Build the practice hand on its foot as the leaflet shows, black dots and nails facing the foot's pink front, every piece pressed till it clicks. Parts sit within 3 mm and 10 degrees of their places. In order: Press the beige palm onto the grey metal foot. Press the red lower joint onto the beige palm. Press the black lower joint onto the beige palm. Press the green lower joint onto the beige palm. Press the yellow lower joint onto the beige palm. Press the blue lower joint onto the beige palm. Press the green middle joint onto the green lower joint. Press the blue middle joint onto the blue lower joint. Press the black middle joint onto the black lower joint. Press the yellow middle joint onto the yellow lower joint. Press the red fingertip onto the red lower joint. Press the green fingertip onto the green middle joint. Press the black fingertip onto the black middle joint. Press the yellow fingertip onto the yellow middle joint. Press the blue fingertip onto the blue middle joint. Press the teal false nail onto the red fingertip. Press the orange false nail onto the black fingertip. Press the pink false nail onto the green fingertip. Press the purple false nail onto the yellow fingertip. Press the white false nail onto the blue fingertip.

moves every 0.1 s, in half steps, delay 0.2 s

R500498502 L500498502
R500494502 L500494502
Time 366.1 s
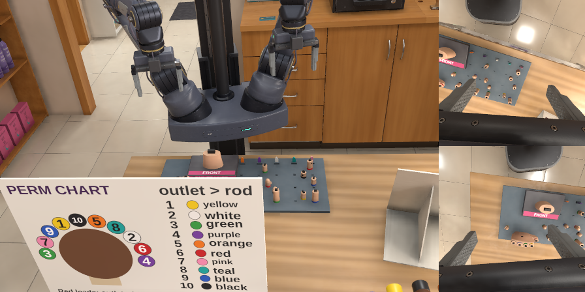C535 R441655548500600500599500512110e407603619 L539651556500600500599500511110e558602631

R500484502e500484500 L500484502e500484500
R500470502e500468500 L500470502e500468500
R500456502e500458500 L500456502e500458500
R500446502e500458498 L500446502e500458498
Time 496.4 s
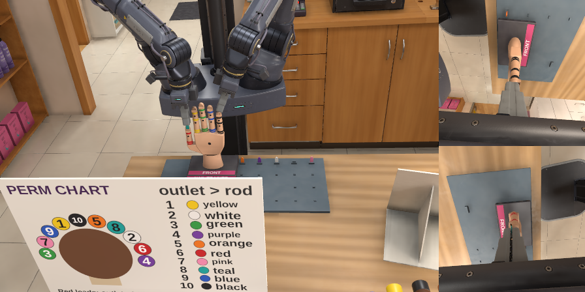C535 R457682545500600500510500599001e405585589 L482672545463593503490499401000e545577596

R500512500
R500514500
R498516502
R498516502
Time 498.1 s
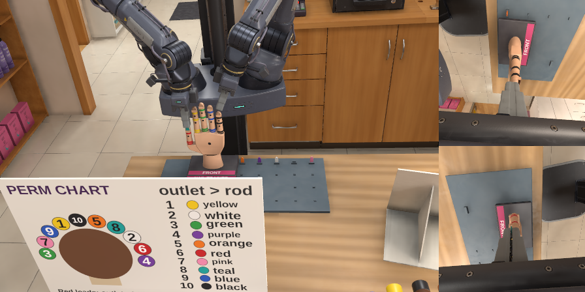C535 R456684545500600500509500600001e405585589 L482670545463593504490500401000e546577597

hold
hold
hold
hold
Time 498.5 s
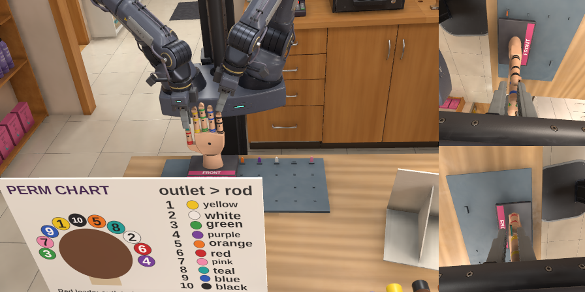C535 R457683545500600500509500600016e405585589 L482670545463593504490500401016e545577597

L506490501500494500500
L512480500500482498500
L532496498501450494500
R500498502 L554520495502418489500
R500482502 L571536496503400487500
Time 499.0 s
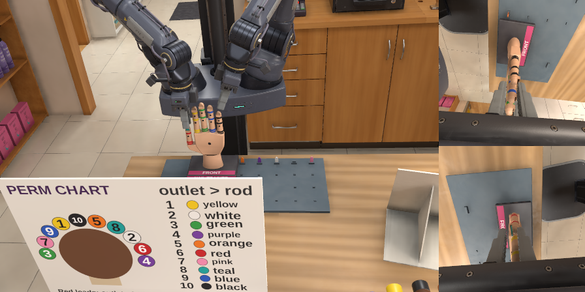C535 R457684545500600500509500600016e405585589 L486669544465594498507500400016e546575601

R500458502 L577542497506396489500e475484529
R504422501 L579548498506394491500
R513392503 L582550500508394490500
R545388509 L582550502511398492500
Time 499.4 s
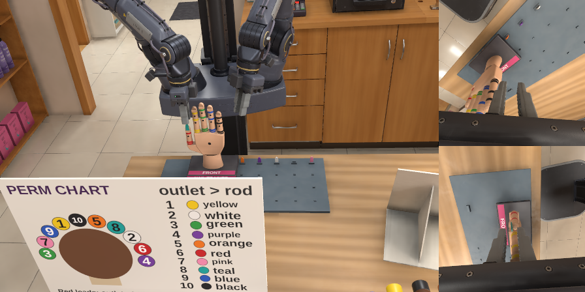C535 R457674545500600500509500600016e405582593 L502678543481596481574501433016e542572608

R580402512e529496492 L584552501511396496500
R609450515e546510456 L584554503512396498500
R622502516500502500500 L580554504512398500500
R618552517 L581556506513398503500
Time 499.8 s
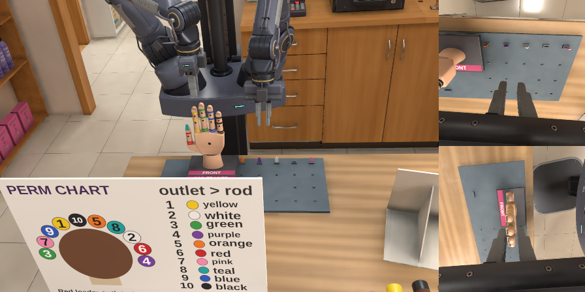C535 R471656547500600500509500600016e410581593 L519689543500598482600500503016e532573604

R595590515 L579554506511400506500
R568616513 L577554505509400506500
R549628508 L575558505507400507500
R529636504 L572558504506402509500
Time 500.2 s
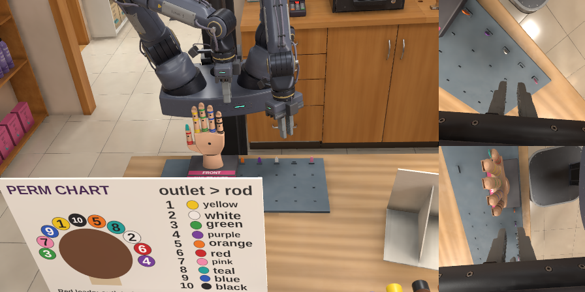C535 R493672550500600500510500599016e426587579 L537702544505600494570500572016e527579592

R515638503 L566556505504408511500
R505634503e538558447 L549552502502438508500
R501628504 L531546504500472502500
R496600503 L513526502
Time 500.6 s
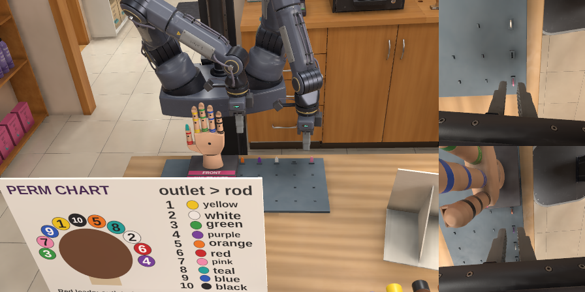C535 R497701550500600500510500599016e436597568 L551714544500600500513500599016e532587579

R496562503 L502506502498500500500
R498528502
R498508502500500500500 L498498502
hold
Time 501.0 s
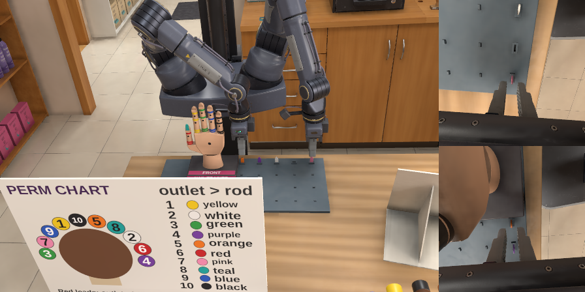C535 R497717550500600499510501599016e441605563 L553718544500600500510500599016e535590576

hold
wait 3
L496498501
hold
hold
